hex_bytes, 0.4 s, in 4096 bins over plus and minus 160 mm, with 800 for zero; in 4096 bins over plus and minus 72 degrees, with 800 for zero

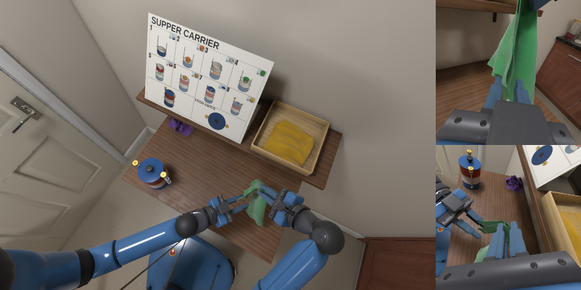R 158 679 136, -47 64 61, 42 -45 79, 11. L 104 808 120, 87 30 39, 41 0 -91, 25. Base. Camera 1037, 2 92 40, 100 -2 0

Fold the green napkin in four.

800800800800800800ECD8207FE80F800800800CE2800800800
